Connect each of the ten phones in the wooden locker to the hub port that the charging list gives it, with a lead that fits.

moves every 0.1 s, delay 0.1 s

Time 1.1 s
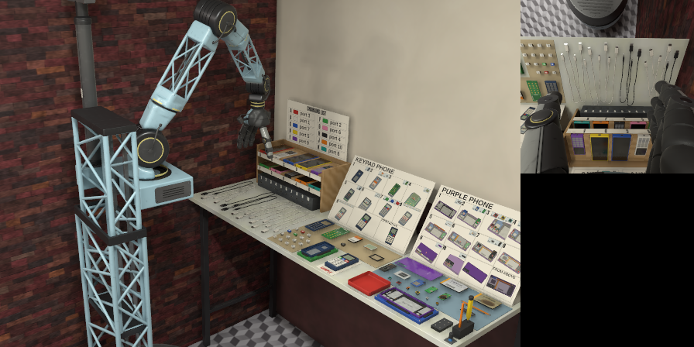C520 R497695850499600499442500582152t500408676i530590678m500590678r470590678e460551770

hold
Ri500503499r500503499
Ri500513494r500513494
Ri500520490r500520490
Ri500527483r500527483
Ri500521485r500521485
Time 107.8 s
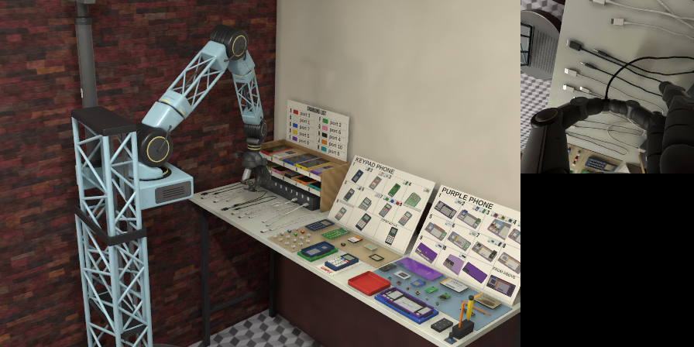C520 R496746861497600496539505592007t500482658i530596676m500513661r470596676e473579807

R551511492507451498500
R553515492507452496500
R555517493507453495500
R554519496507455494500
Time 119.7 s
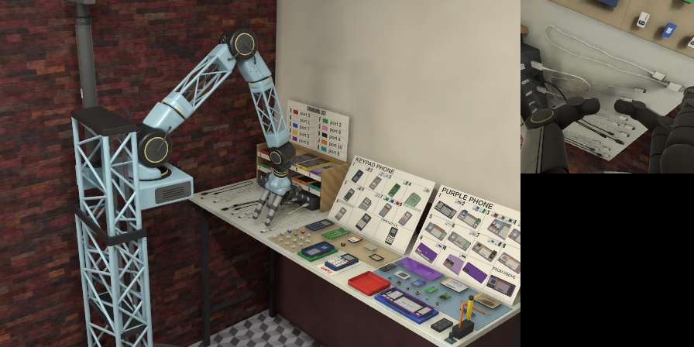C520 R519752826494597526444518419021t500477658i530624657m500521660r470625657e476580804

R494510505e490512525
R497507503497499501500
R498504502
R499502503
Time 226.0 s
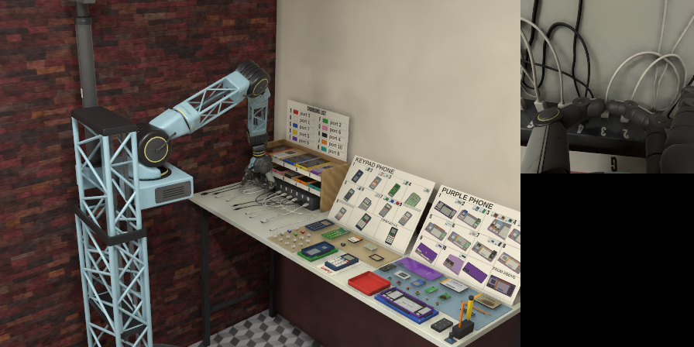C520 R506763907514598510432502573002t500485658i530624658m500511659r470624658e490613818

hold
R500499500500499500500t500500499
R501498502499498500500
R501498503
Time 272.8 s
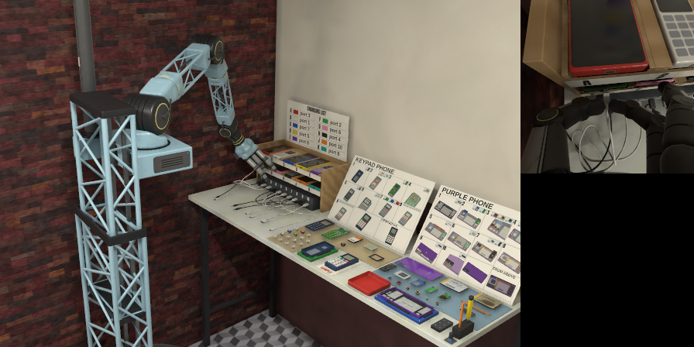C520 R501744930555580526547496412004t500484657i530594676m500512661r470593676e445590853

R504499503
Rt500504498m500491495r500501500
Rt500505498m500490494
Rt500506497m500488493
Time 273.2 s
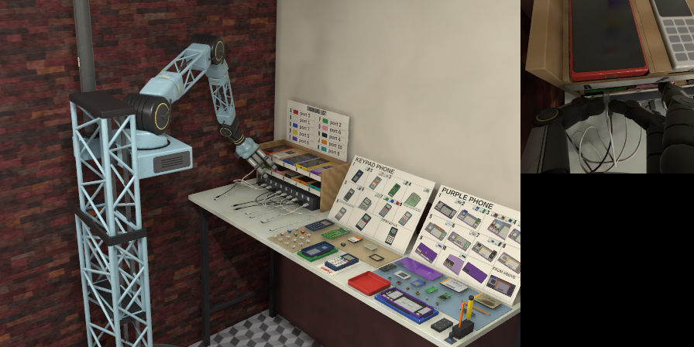C520 R502743930555580526547496412004t500484657i530594676m500512661r470595676e446591852

Rt500507497m500487492
R501500500t500508496m500485491
Rm500484490
hold
Rt500513493i500501499m500477485
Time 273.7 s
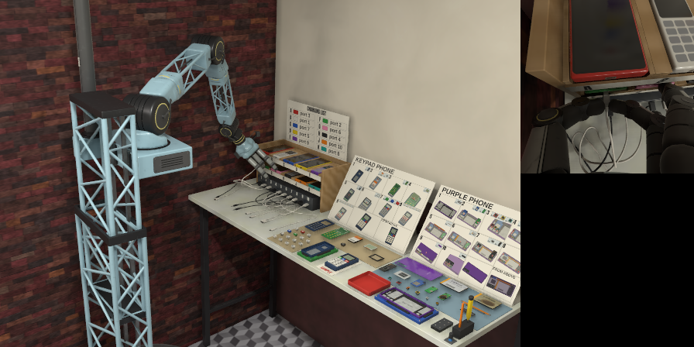C520 R502743930555580526547496412004t500484657i530594676m500512661r470595676e446591852

Rt500514492m500476483
Rm500475483
R502499500
Ri500499501m500474482
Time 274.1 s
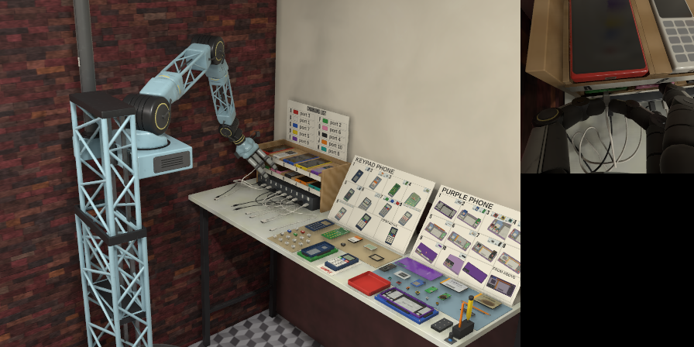C520 R502743930555580526547496412004t500485657i530595676m500512661r470595676e446591852

R503499501
R504500502
R505500502
R506500503
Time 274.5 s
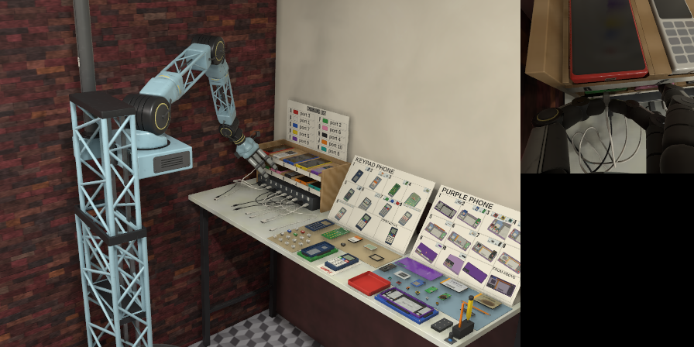C520 R502743930554580526547496412004t500484657i530594677m500512661r470595676e446591852

R506500504
R506499504
hold
hold
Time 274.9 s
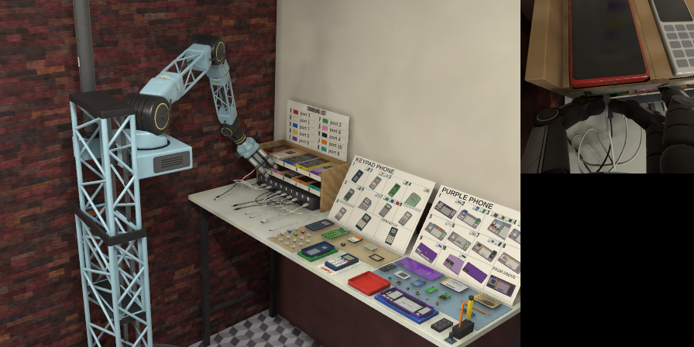C520 R503743931554580526547496412004t500484657i530594677m500512661r470595676e447591852

hold
R503500501
R502500500
R500500500t500511494m500480487
Rt500504498m500493496
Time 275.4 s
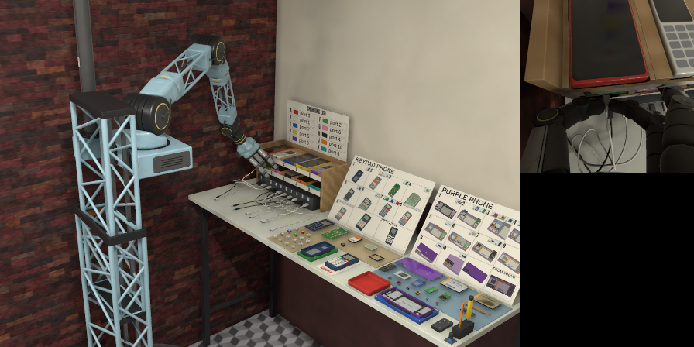C520 R503743931555580526547496412004t500484657i530594677m500512661r470595676e447591852

R500500500t500499500m500501500
hold
Rt500498500
Rm500502500
Rt500496500m500504500
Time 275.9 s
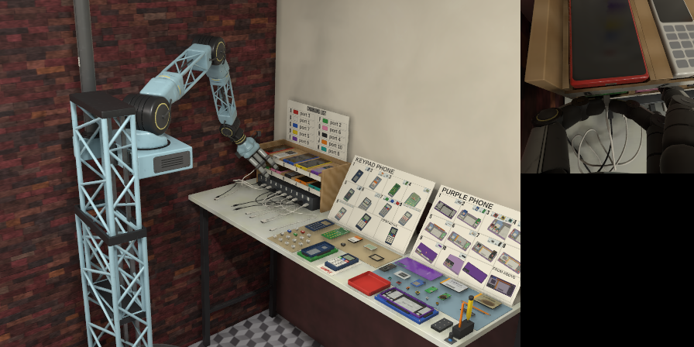C520 R503743931555580526547496412006t500483657i530594677m500513661r470595676e447591852

Rm500504500
Rt500498500
hold
R499499499m500501500
R496497497t500498500i500512493m500504499r500514493
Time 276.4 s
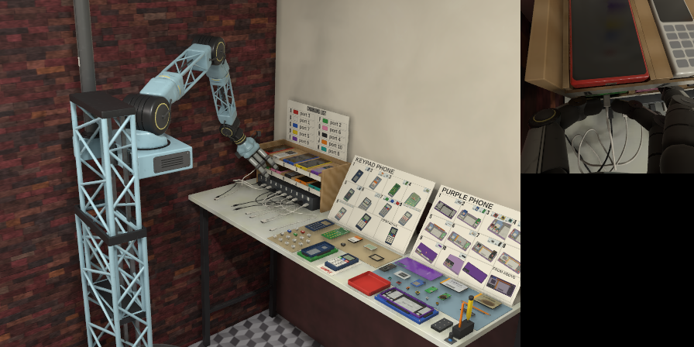C520 R503743931555580526547496412013t500480657i530594677m500517661r470595676e446591852

R491493494i500518490m500503499r500520489
R485486487t500498501i500517490r500522486
R480480479499498500500i500515490r500515489e485470493
R477474466493488499500i500513491r500510492
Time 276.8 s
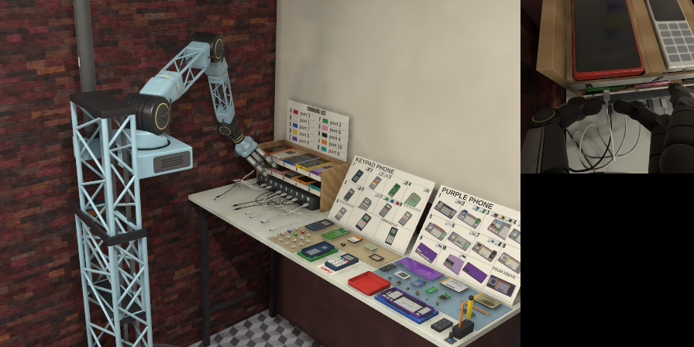C520 R499740928555580526547496412017t500479657i530612667m500520661r470616664e443584851

R477472457485477498500i500510492r500506495
R483476453479467497500i500506495r500504497
R489482454477462498500
R495487455477458498500r500501499
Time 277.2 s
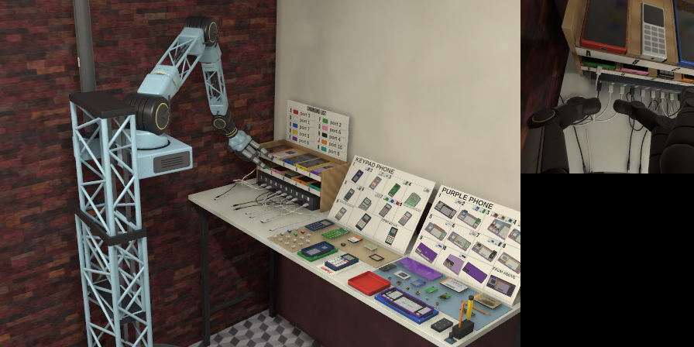C520 R490730912548584527573479435018t500478658i530623658m500520661r470624657e439567843

R498489454477455499500i500501499
R502493452478453499500
R504495452480452500500
R507499453482453502500
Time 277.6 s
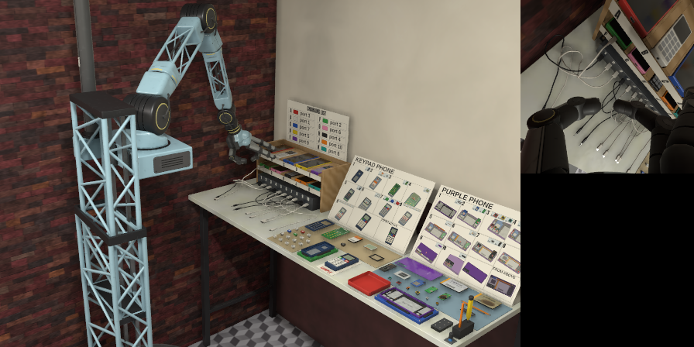C520 R488725894533591526594467498018t500478658i530624657m500520661r470625657e441556835

R508501454484454503500
R508503457486456504500
R509505461489458505500
R510507462490459506500
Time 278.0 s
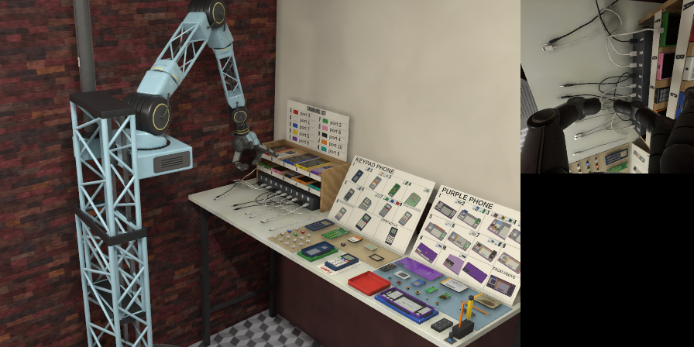C520 R490726877514597521576476560018t500478658i530625657m500520661r470625657e453553825

R511510462491459508500e541506479
R512511462492459509500e541511480
R513515462494457512500e546518480
R514521460494455515500e550528481
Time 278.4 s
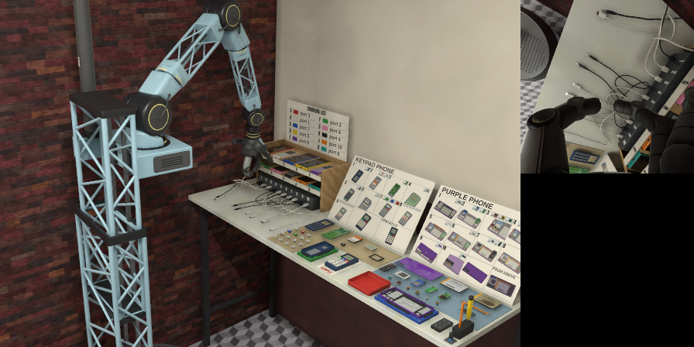C520 R493730862494599513533490594018t500478658i530625657m500520661r470625657e469556817

R514527460494455518500e553539484
R513534462494456520500e552552490
R510538468495460522500e543560501
R507540476495467521500e533565510
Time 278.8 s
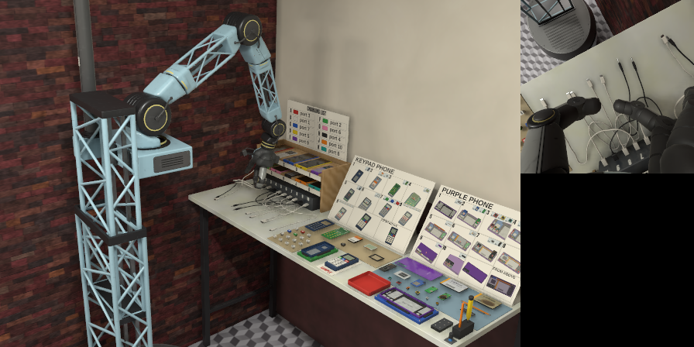C520 R497739847470595496480498598018t500478658i530625657m500520661r470625657e484568812

R504540484495473519500e525566513
R500540490495479517500e519565513
R498536495496484514500
R497526498497492508500
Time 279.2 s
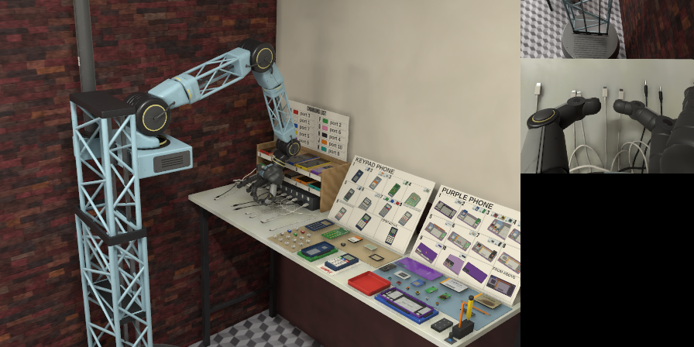C520 R498756839449582473442491581018t500478658i530625657m500520661r470625657e497599817

R498514500499497502500
R499506500
R499503500
R500503500
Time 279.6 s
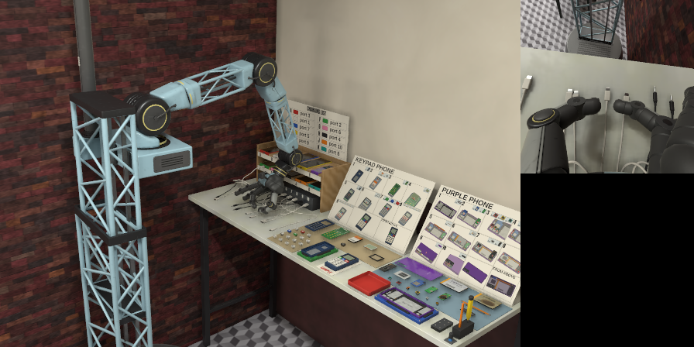C520 R497761839447579469439489578018t500478658i530625657m500520661r470625657e497604818

hold
R500500500
hold
hold
R496506498501502501500
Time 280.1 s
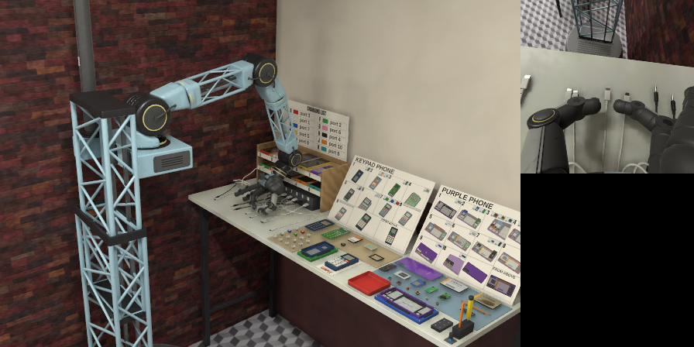C520 R497762839448580470439490578018t500478658i530625657m500520661r470625657e497605819

R492512497502503502500
R493515496502503502500
R496512499
R498509499
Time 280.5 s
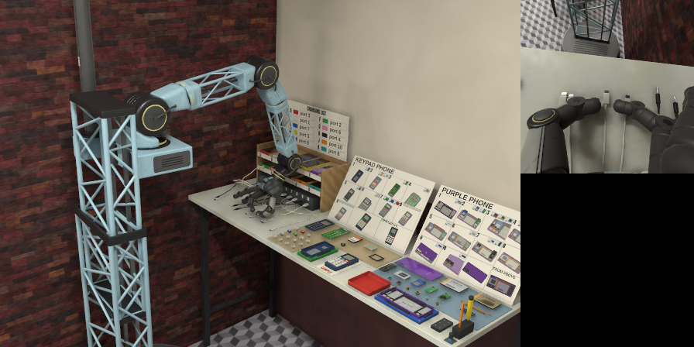C520 R495766838445579473442487580018t500478658i530625657m500520661r470625657e499608817

R499506500t500502500m500498500
Rt500504501m500494500
Rt500504501
Rm500494499
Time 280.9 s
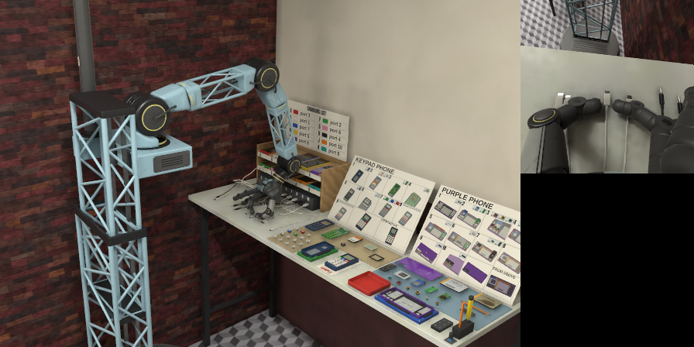C520 R494767838445579473442487580014t500480657i530625657m500518661r470625657e499609817

Rt500502501m500494499
Rt500502501m500495500
Rt500503501m500495500
Rt500499500i500499501m500498498r500499501
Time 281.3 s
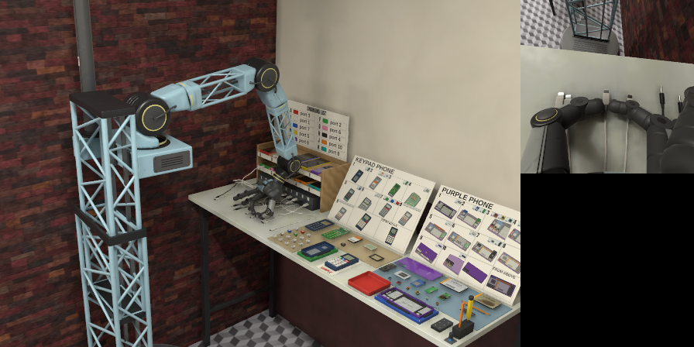C520 R494767838445579473442487580005t500483657i530625657m500511661r470625657e499609817

Rt500501499i500495504m500495496r500495504
Rt500504498i500493506m500491494r500493506
Ri500492506r500492506
Ri500492506m500491495r500492506
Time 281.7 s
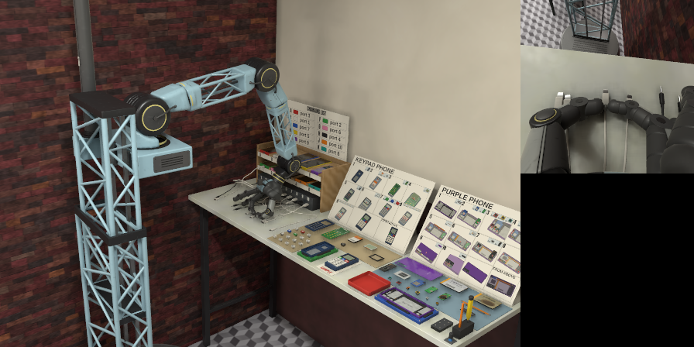C520 R494767838445579473442487580005t500482656i530621660m500511660r470621660e499609817

Rt500505498i500492506r500492506
Ri500492505r500492506
Ri500492505
Ri500492505r500492506
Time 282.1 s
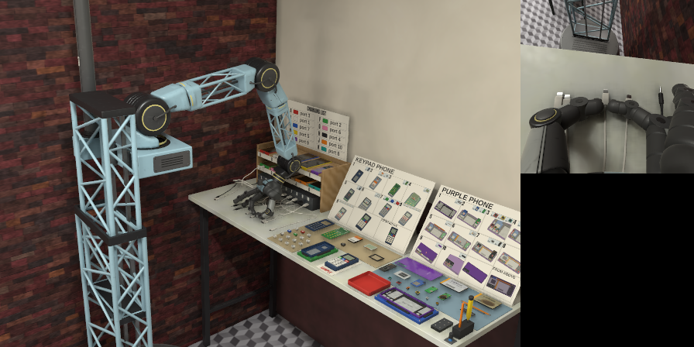C520 R494767838445579474442486580005t500482657i530609668m500511660r470617664e500609817

R500502499t500508497i500492505m500487493
R499500500t500509496i500492504m500486492
R499497500i500492504m500485492r500492505
R499494499t500510495i500494503m500485491r500492505
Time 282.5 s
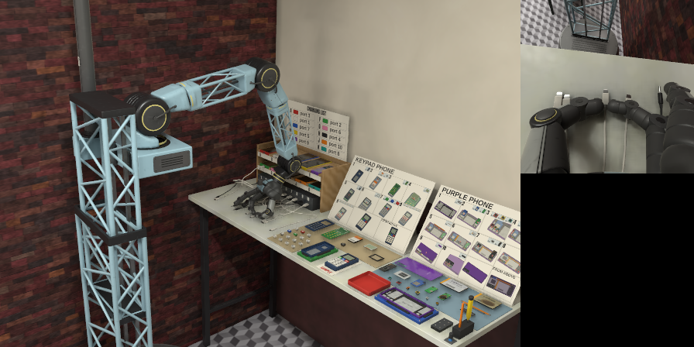C520 R494767839445579474442486580004t500482657i530600674m500510660r470615665e500608816

R500486499r500492505
R500474501t500510495i500498501m500484491r500492505
R499463507498503495500t500507497i500498501m500488494r500492505
R498458513495509485500t500505498m500492496r500492505
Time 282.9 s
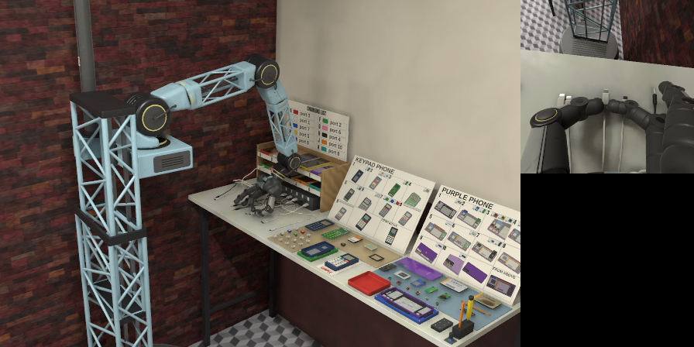C520 R494762839445579473442486580004t500483658i530595676m500510660r470606671e499604816

R496458518492514477500t500506497i500499500m500491495r500494503
R495465520492517475500t500507496m500490494
R495475520494519476500t500508496i500501500m500488493
R497481519496520476500t500509495m500486492r500498501
